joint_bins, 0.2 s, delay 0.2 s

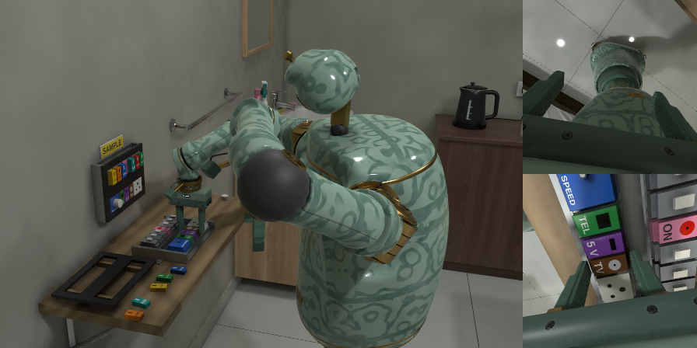R joints 91 78 -94 123 112 -98 -171, 389 -361 892, -1 -1 -100, 91 -40 -1, 51. L joints 134 38 -87 136 -87 106 -115, 279 122 1112, 0 0 -100, 0 -100 0, 110. Torso joints 287. Base. Camera 409 1041 1567, -14 -93 -35, -99 15 2

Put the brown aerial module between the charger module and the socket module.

131 129 130 129 134 123 130 118 128 128 128 128 128 128 128 255 128 128 128 128
